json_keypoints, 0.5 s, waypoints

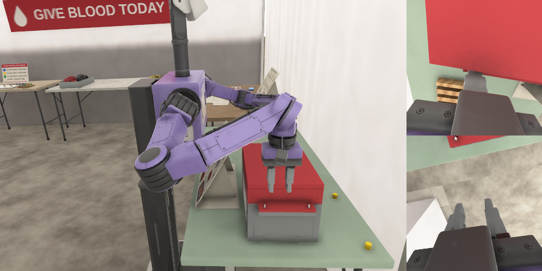R 358 -460 318, 1 0 -100, 100 -1 1, 36. L 482 68 202, 1 0 -100, -100 1 -1, 0. Base. Camera 215 -1118 724, -8 93 -36, 100 7 -5
{"right": {"points": [357.0, -460.1, 438.3, 329.7, -459.8, 318.1, 385.4, -460.4, 318.4]}, "left": {"points": [480.5, 68.2, 322.1, 472.1, 68.0, 201.9, 492.1, 67.8, 202.2]}, "base": [0.0, 0.0, 0.000]}

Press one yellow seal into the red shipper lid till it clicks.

{"right": {"points": [360.1, -460.5, 437.2, 332.6, -459.9, 317.1, 388.3, -460.6, 317.3]}, "left": {"points": [482.1, 67.5, 318.9, 472.3, 67.8, 198.9, 492.3, 67.5, 198.9]}, "base": [0.2, 0.0, 0.000]}
